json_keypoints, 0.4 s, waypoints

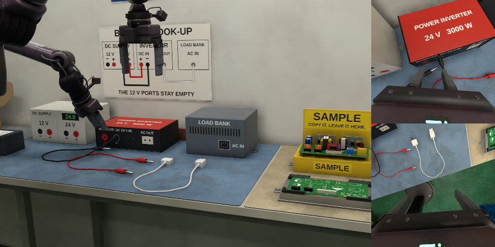R 416 -298 344, 0 0 -100, 0 -100 0, 110. L 613 105 104, 52 -3 -86, -15 -99 -5, 44. Base. Camera -481 -1103 468, 78 58 -23, 59 -81 -4
{"right": {"points": [415.8, -297.9, 464.2, 415.7, -232.6, 344.3, 415.7, -362.6, 344.0]}, "left": {"points": [551.3, 108.9, 206.7, 608.5, 73.9, 102.2, 617.8, 136.7, 105.6]}, "base": [0.0, 0.0, 0.000]}

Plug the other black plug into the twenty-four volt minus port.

{"right": {"points": [416.9, -297.7, 463.8, 416.7, -232.4, 343.9, 416.7, -362.4, 343.7]}, "left": {"points": [545.0, 166.3, 203.4, 581.2, 114.0, 96.8, 620.1, 163.7, 104.5]}, "base": [-0.1, 0.0, 0.000]}
